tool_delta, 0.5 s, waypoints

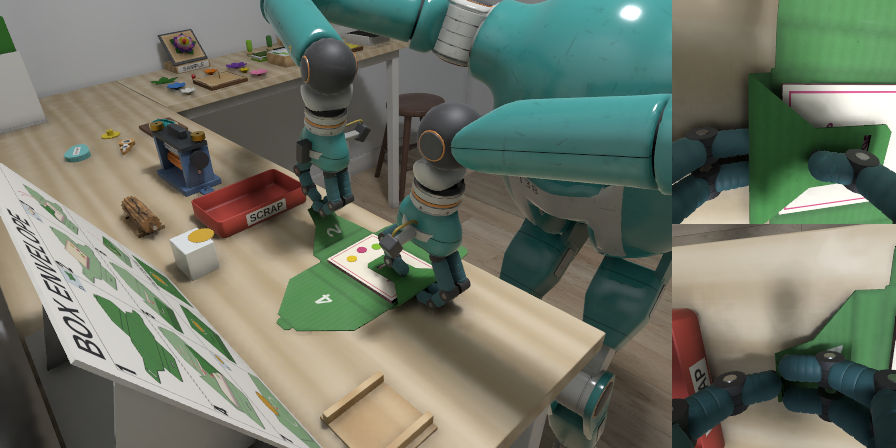R -54 390 688, -14 98 16, 62 21 -75, 0, tips 0 -10 130, 12 5 130, -12 6 130. L 77 432 523, -14 98 15, -62 -20 75, 31, tips 0 24 126, 12 -25 130, -12 -25 130. Base. Camera 436, -4 53 85, 100 7 0

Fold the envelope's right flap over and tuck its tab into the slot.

R499513489504500500500t500501500i500500499m500499500 L499498506501500500497t500500502i500504499m500503499 B500500500
